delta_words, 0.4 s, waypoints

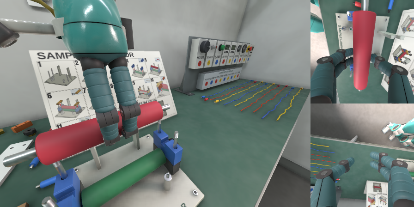R 382 -9 188, 0 100 0, -70 0 -71, 34, tips 0 -26 145, 12 25 147, -12 25 147. L -64 98 134, 1 100 0, -56 1 83, 31, tips 0 24 145, 12 -24 146, -12 -24 146. Base. Head 0 26. Camera 266, 0 44 90, 100 0 0

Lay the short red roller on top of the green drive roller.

R right 0 close 1t500500500i500500500m500500500 L right 12 down 45 near 3 tipaway 0 close 15t500470485i500528489m500526490 B500500500 E500500
